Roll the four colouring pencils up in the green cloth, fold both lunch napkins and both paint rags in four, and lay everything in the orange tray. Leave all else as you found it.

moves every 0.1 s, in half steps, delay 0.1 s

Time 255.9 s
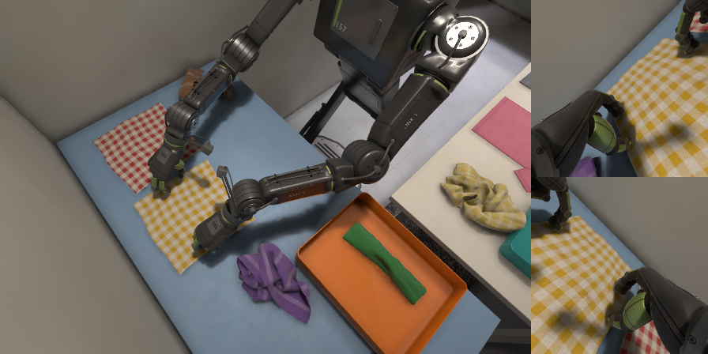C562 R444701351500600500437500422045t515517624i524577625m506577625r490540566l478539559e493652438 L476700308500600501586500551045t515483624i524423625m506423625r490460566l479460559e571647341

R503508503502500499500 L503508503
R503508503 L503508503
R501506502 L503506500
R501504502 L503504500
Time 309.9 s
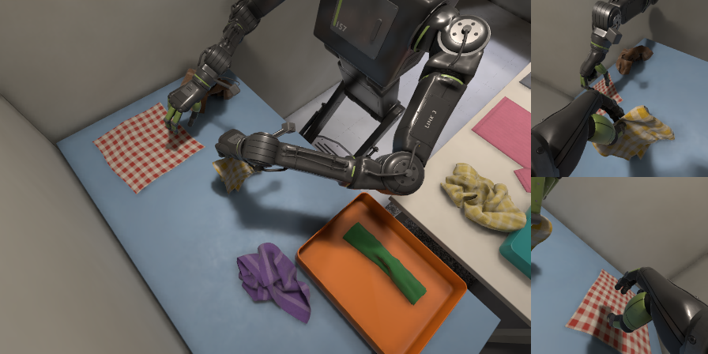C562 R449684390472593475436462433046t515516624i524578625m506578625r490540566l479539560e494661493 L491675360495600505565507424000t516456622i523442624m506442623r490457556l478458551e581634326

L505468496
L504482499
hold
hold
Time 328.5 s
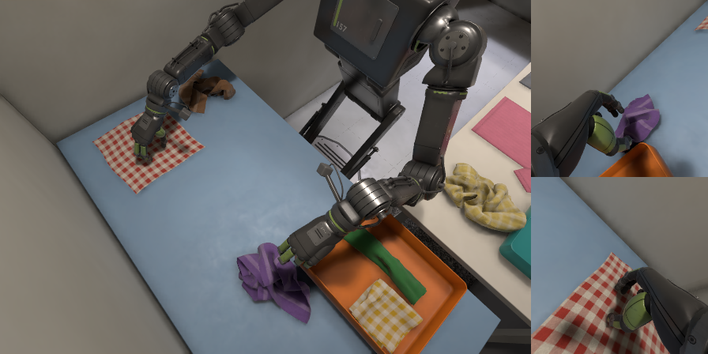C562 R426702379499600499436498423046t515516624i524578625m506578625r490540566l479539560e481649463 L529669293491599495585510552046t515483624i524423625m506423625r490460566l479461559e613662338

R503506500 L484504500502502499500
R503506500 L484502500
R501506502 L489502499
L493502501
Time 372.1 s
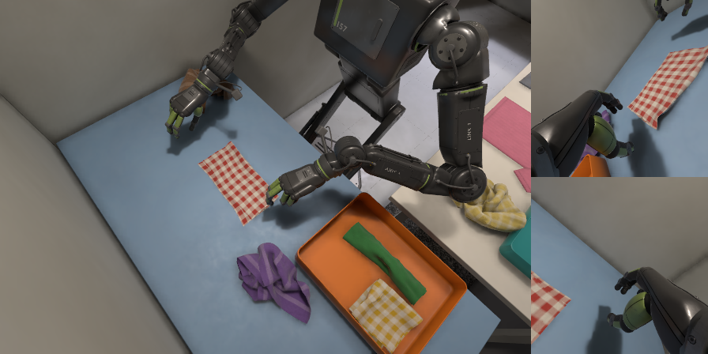C562 R449684387471593475436462433046t515516624i524577626m506577625r490541566l479539559e493661489 L525684332480597483594524526066t515494624i524413625m506413625r490460566l479461560e632654333

hold
R503498500
L497500503500502500500t500497500i500501500m500501500
L491500508500508497500t500492500i500503500m500503500r500500498l500500499
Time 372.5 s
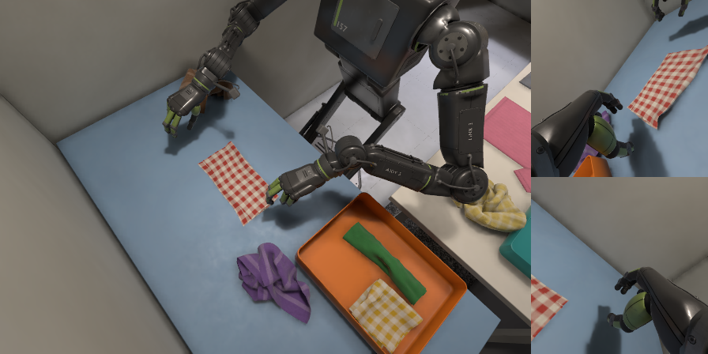C562 R449683387471593475435462433046t515516624i524577626m506577625r490541566l479539559e493661489 L525683332481597483594523525066t515494624i524413625m506413625r490460566l479461560e632654332

L485500513500516497500t500497500i500501500m500501500r500500499l500500499
L476502517501524494500t500501500i500501500m500501500l500500501
L469504523501528494500r500500501l500500501
L468502524501530494500
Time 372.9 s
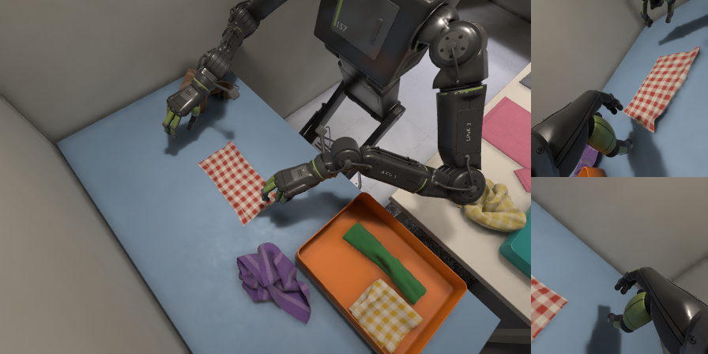C562 R448683386471593475436462433046t515516624i524577626m506577625r490541566l479539559e493661489 L522684335482597486597520514060t515490624i524415625m506414625r490460565l479461559e628653330

L469502525502530493500
L469504523502530493500
L468504524502530493500
L468502524502530493500
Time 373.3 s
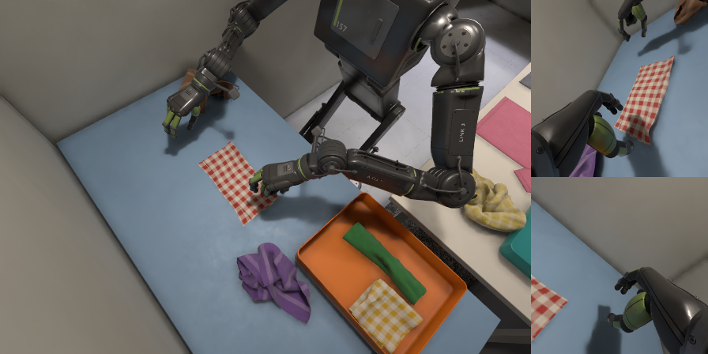C562 R448683386471593475436462433046t515516624i524577626m506577625r490541566l479539559e493661489 L514686340484598490599515492062t515491624i524415625m506415625r490460566l479461560e620651327

L468502524502530493500
L469504523502530493500
L471504524501530494500
L469504525501530494500
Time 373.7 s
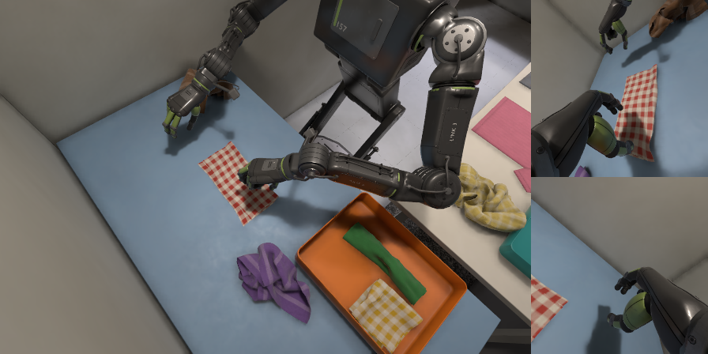C562 R448683386471593475436462433046t515516624i524577626m506577625r490541566l479539559e493661489 L507687345489599495595509470062t515491624i524415625m506415625r490460566l479461560e609648326

L468504524502530493500
L469504523502530493500
L469502523501530494500
L468502524501530494500
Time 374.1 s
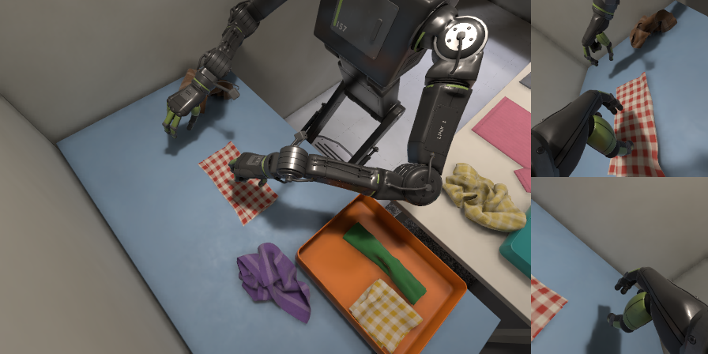C562 R448683387471593475435462433046t515516624i524577626m506577625r490541566l479539559e493661489 L500688351493600498586505448062t515491624i524415625m506415625r490460566l479461560e597647327

L469502523502530493500
L477502519502530493500
L481506515501526494500
L483514514500516497500
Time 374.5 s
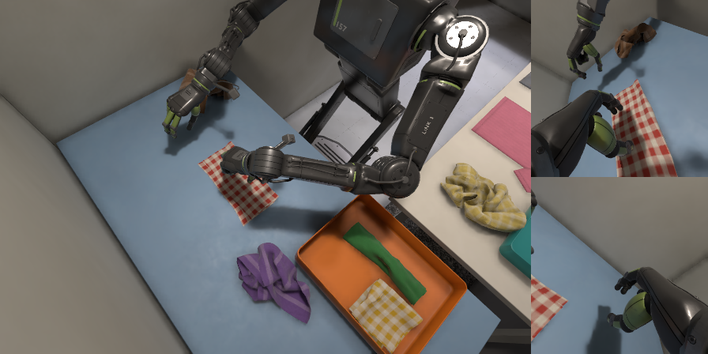C562 R448683387471593475435462433046t515516624i524577626m506577625r490541566l479539559e493661489 L493689355498600500571502430062t515491624i524415625m506415625r490460566l479461560e584645331

L487526513500508500500
L495536507
L501538502500500500500
L503528500
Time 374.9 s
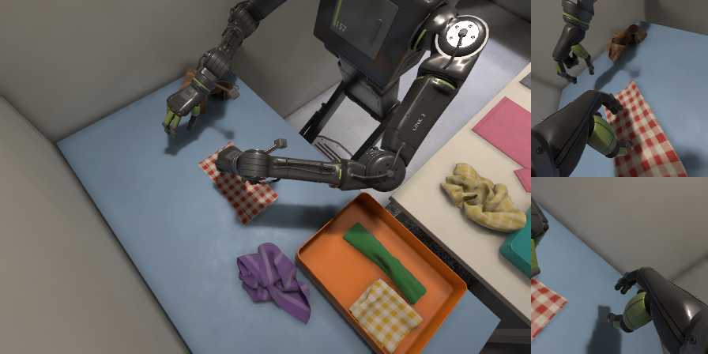C562 R448683387471593475435462433046t515516624i524577626m506577625r490541566l479539559e493661489 L490695358500600500565501424062t515491624i524415625m506415625r490460566l479461560e579645335

L502518499
L502512499
L503510500e497498500
L503508500
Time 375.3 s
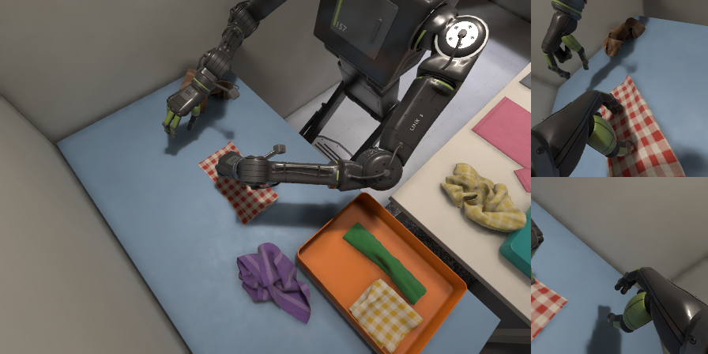C562 R448683387471593475435462433046t515516624i524577626m506577625r490541566l479539559e493661489 L490700358500600501565500424062t515491624i524415625m506415625r490460566l479461560e578647336

L503508500
L503510500
L503508500
L504508499
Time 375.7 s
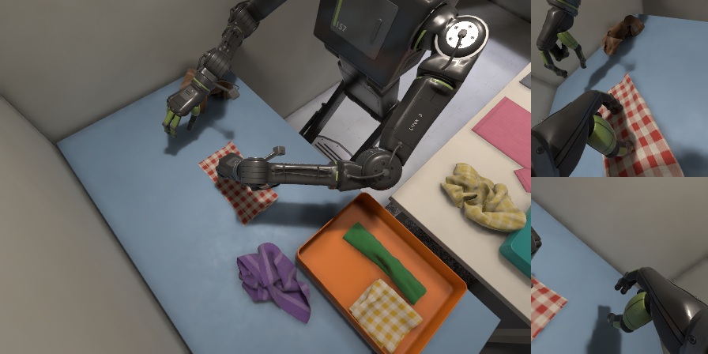C562 R448683387471593475436462433046t515516624i524577626m506577625r490541566l479539559e493661489 L490703358500600501565501424062t515492624i524415625m506415625r490460566l479461560e578647336

L504510499
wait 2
Lt500496500i500501500m500501500
Lt500491500i500504500m500503500r500500498l500500498
L504510499t501486500i499506500m500506500r500500497l501500497
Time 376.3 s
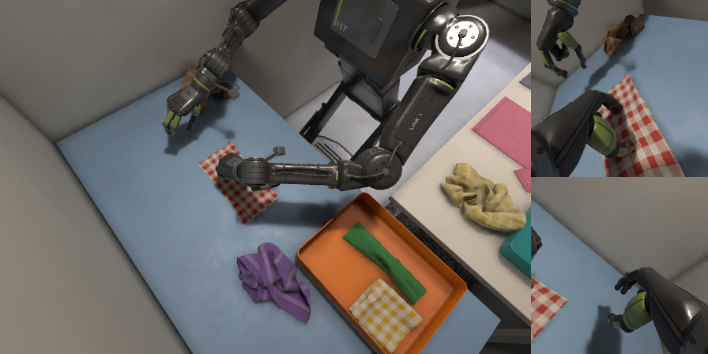C562 R448683387471593475436462433046t515516624i524577626m506577625r490541566l479539559e493661489 L490703358499600501565501424062t515492624i524415625m506415625r490460566l479461560e578647337

Lr500500497
Lt501488499i500507500m500506500r500500497l501499497
Lt501493500r500500497
Lt500496500m500503500l500500498
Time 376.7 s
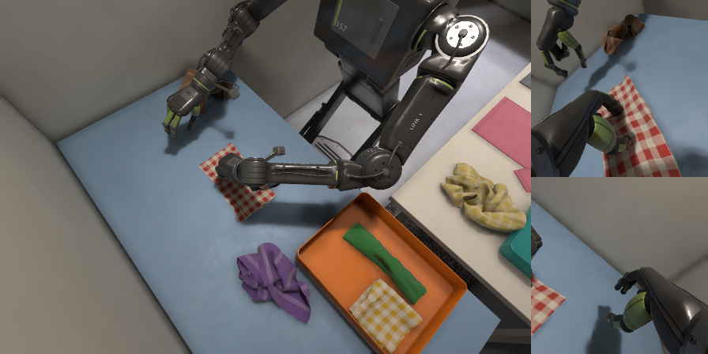C562 R448683387471593475436462433046t515516624i524577626m506577625r490541566l479539559e493661489 L490703358499600500565501424045t515481624i523420625m506421625r490460563l479461557e578647337

Lt500502500i500501500m501500500r500500501l501500501
Lt500506500i500498500m500497500l500501503
Lt500508500i500497500r500501503l500501503
Lt500509501m500497501r500500502
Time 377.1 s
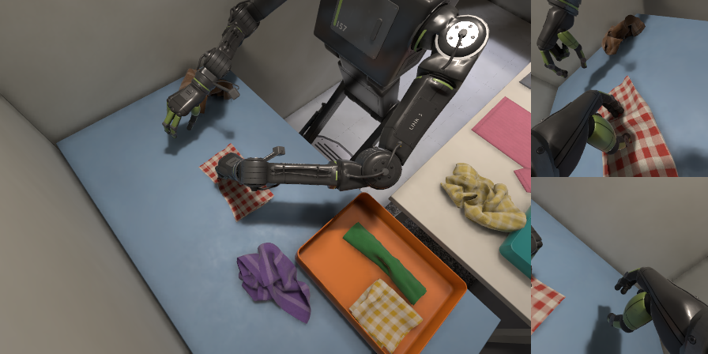C562 R448683387471593475436462433046t515516624i524577626m506577625r490541566l479539559e493661489 L490703358499600501566501424041t515479624i524423625m507423625r490460562l479461556e578647337

Lt500508501i500497500m500497501r500500502l500500502
Lt500507501i500497500r500500502
hold
Lt501502500i500501500m500500501
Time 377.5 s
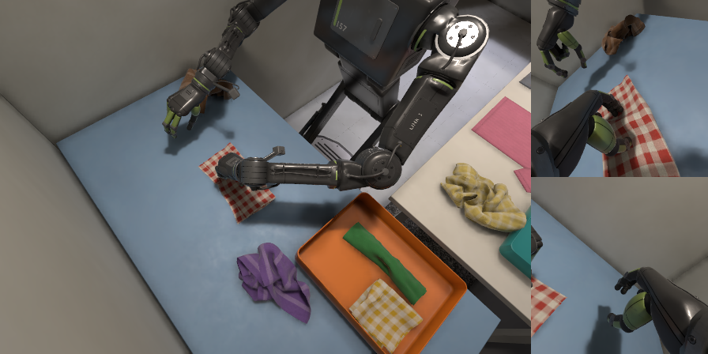C562 R448683387471593475436462433046t515516624i524577626m506577625r490541566l479539559e493661489 L490703358499600500565501424051t514486624i524419625m506421625r491460566l479461559e578647337

Lt501498500m500501500
Lt501492499i500504500m500503500r500499499l500500499
Lt501487499i500506500m500505499r500500497l501500497
Lt502482498i499508500m500507499
Li499508499m500507499r500500497l501500497
Li500508499m500506499r500500497l500500497
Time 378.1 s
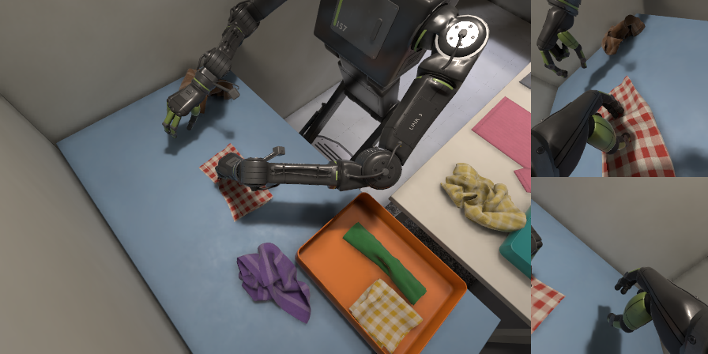C562 R448683387471593475436462433046t515516624i524577626m506577625r490541566l479539559e493661489 L490703358499600501565501424035t515474623i524424625m506426624r491460563l479461557e578647337

Lt500499500m500504500
L506508498500500500500
Lt499504501i500500501m500499501r499500501l500500501
Lt499508502m500498501r499499504l500500503
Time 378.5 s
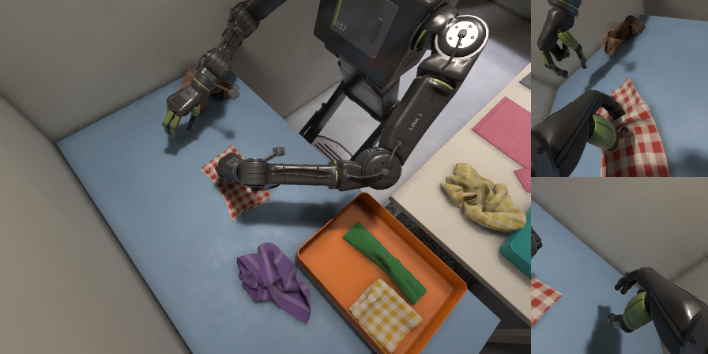C562 R448683387471593475435462433046t515516624i524577626m506577625r490541566l479539559e493661489 L490703358499600502565502424022t516468622i524430624m506432624r491460560l479461554e578648337

L506508498t499510502i500498501m500497501r500500504
Lt499510502m500497501r500500502
Lt499510502r500500502l500500502
Lt499510502i500498501m500498501
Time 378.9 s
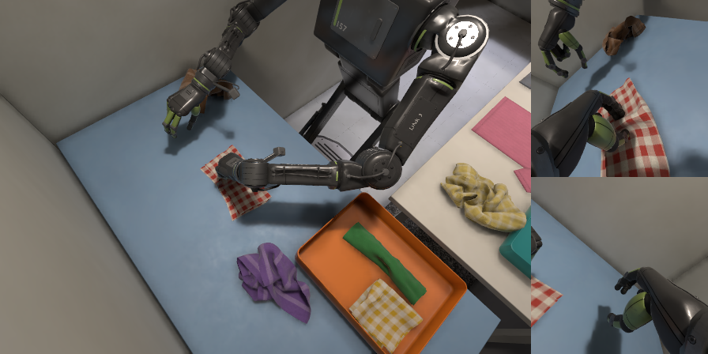C562 R448683387471593475436462433046t515516624i524577626m506577625r490541566l479539559e493661489 L490703358499600502566502424028t516472623i524430625m506429625r490460564l479461557e578648337

L506510498500500500500t499510502l500500502
Lt499510502r500500501
Lt499510501
Lt499510501
Lt500504501i500502500m500502500
Lt500499500i500503500
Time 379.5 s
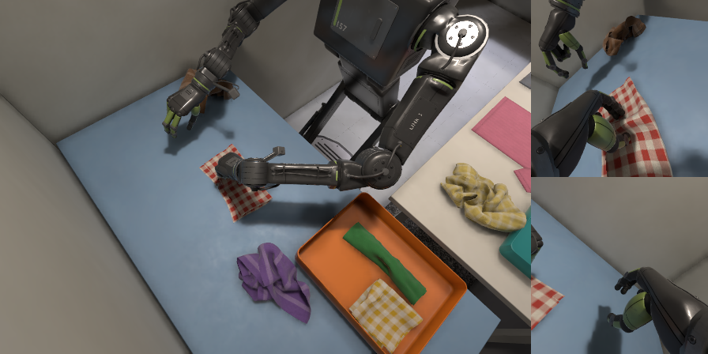C562 R448683387471593475435462433046t515516624i524577626m506577625r490541566l479539559e493661489 L489702358498600501566502425034t515477624i524428626m506428626r490460566l478461560e578648337

L509512495503500500500t501492499i500505499m500504499r500499498l501500499
Lt501486497i499508498m500507498r500500497l501500497
Lt501483495i499509497m500508497r500500497
L505510503504500502500t501486496i499507498m500506498r500500497l501500497
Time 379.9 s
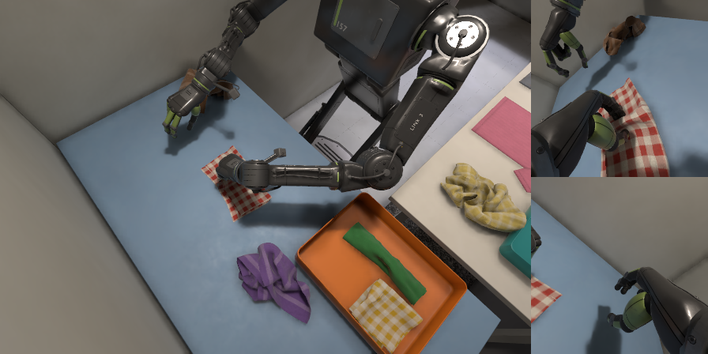C562 R448683386471593475436462433046t515516624i524577626m506577625r490541566l479539559e493661489 L490703357498600502566503425018t515468623i523435624m506434624r490460564l479461558e579648336

Li500505499m500504499r500500497
L507506499501500502500r500500497l501500498
L506506498t500498500i500502500m500502500r500500497l500500498
L506506498501502502500t500497500i500502501m500502500l500500498
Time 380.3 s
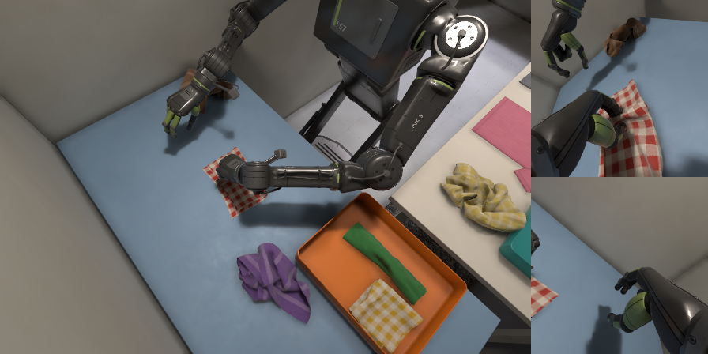C562 R448683387471593475435462433046t515516624i524577626m506577625r490541566l479539559e493661489 L490703358496600504566506425003t516458620i523441623m506439622r490460560l480461555e579649337

Lm500503500r500499497l500499498
L506506498500500500500t500495499i500503500m500503500l500499498
L506508498500500500500i500504499m500504499
L506508498501500502500t500494498r499499499l500499499
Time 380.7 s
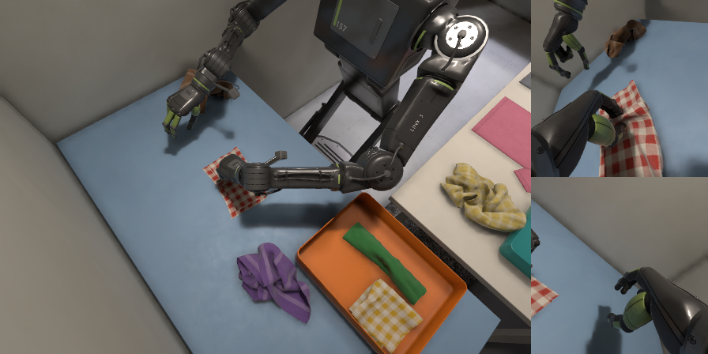C562 R448683387471593475435462433046t515516624i524577626m506577625r490541566l479539559e493661489 L490703358495600505565507424001t516458621i523442624m506441623r491459557l479460552e580649337

Li499505499m500504499
Lr499499499l500499499
L506508501t500493498r500499499l500499499
Lm499504499r500498499
Li500505499
hold
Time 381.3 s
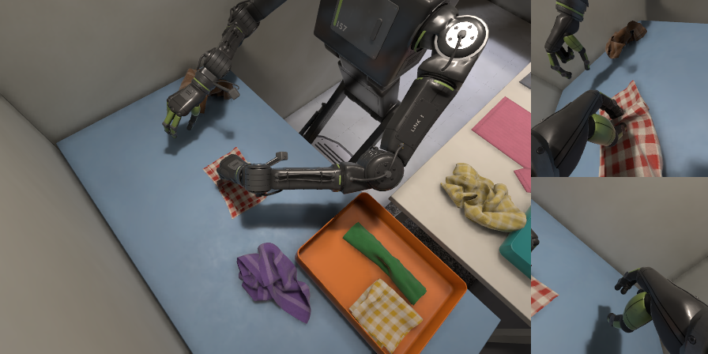C562 R448683387471593475436462433046t515516624i524577626m506577625r490541566l479539559e493661489 L490703358494600506565509425001t516458621i523443624m506442624r490457556l478458551e580649337

Lt501492497m500505498
Li499506498
hold
L507506499
L507500499
L506490501
L503474500t500491497
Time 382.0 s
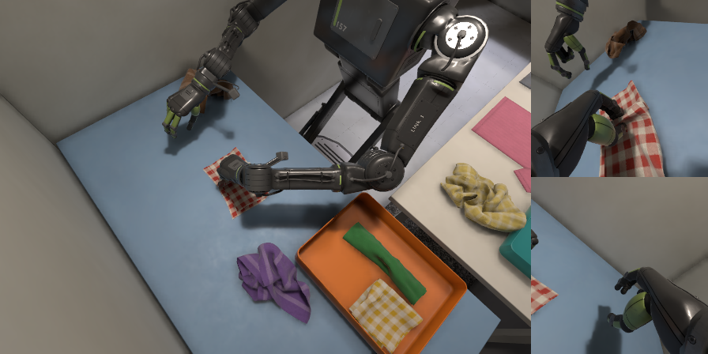C562 R448683387471593475435462433046t515516624i524577626m506577625r490541566l479539559e493661489 L490703358495600506565508425000t516458622i523443624m506443624r490457556l478458551e580649337

L503464500
L504462499499500498500
L503462497i499506498m500505498
L503462497
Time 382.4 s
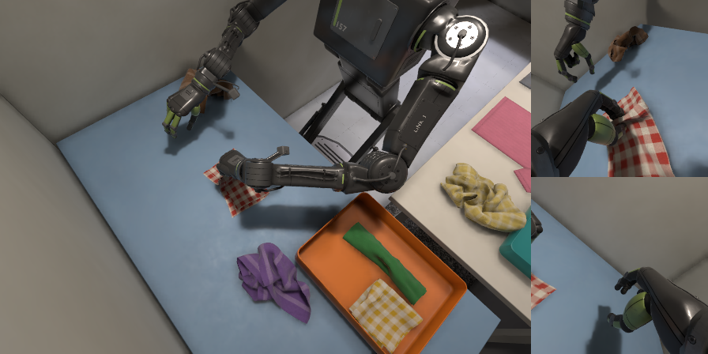C562 R448683387471593475436462433046t515516624i524577626m506577625r490541566l479539559e493661489 L490696357495600505565507424000t516458622i523443624m506443624r490457556l478458551e581647335

L504464499
L503462500
L503460497t501491497
L505454496
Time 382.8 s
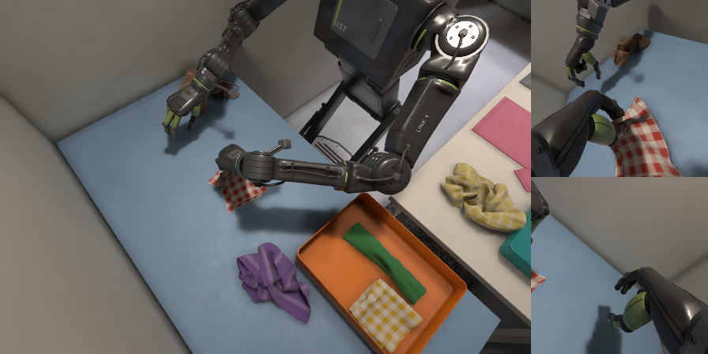C562 R448683387471593475435462433046t515516624i524577626m506577625r490541566l479539559e493661489 L491688357496600505565507424000t516458622i523443624m507443624r490457556l478458551e581645332

L506450498i499507498
L506446498t500490496
L506444495
L508444488e499470483
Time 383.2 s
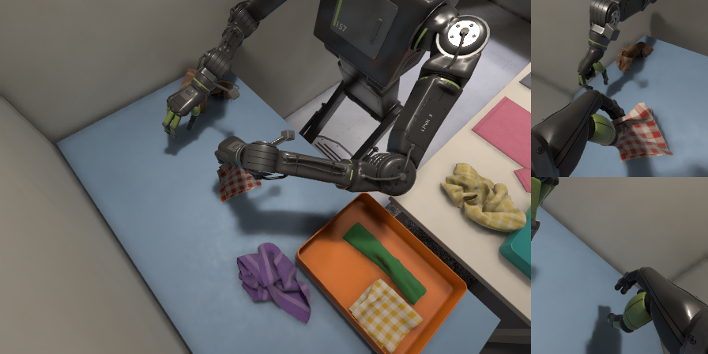C562 R448683387471593475436462433046t515516624i524577626m506577625r490541566l479539559e493661489 L491677356496600505565507424000t516458622i524443625m507443624r490457556l478458551e581641330

L512446483500496500500m499506498
L515444475500486500500
L519444466500478500500
L523444458500474500500
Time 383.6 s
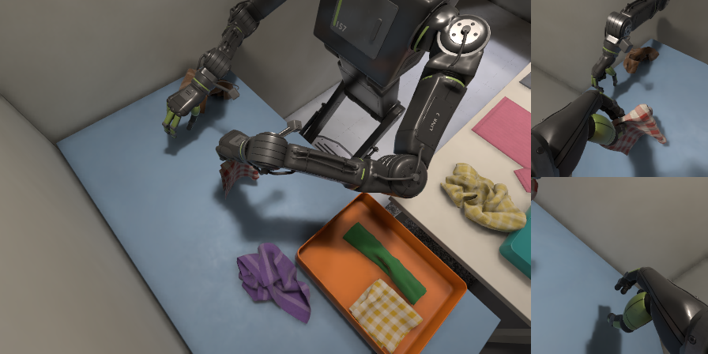C562 R448683387471593475435462433046t515516624i524577626m506577625r490541566l479539559e493661489 L494665352495600505570507429000t516458622i524443625m506443624r490457556l478458551e583635325

L524450457500474500500
L519460464500478500500
L512474477500486500500
L505488491
